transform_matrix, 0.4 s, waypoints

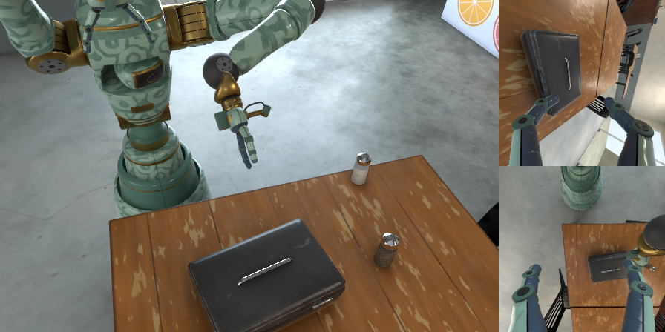R 358 -13 1180, 0 0 -100, 0 100 0, 83, tips 0 -49 96, 0 49 97. L 486 160 986, 81 6 -58, 59 -2 81, 48, tips 0 29 97, 0 -29 97. Camera 979 -5 1509, -66 22 -72, 32 95 0
right matrix: -1.000 -0.001 -0.002 0.358 -0.001 1.000 -0.003 -0.013 0.002 -0.003 -1.000 1.180; gripper: 0.083; thumb: 0.000 -0.049 0.096; index: 0.000 0.049 0.097
left matrix: -0.036 0.586 0.809 0.486 0.998 -0.019 0.059 0.160 0.050 0.810 -0.584 0.986; gripper: 0.048; thumb: 0.000 0.029 0.097; index: 0.000 -0.029 0.097

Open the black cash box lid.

right matrix: -1.000 -0.001 -0.001 0.357 -0.001 1.000 -0.002 -0.013 0.001 -0.002 -1.000 1.181
left matrix: -0.131 0.544 0.829 0.496 0.991 0.072 0.110 0.152 0.000 0.836 -0.549 0.977; thumb: 0.000 0.029 0.096; index: 0.000 -0.030 0.097
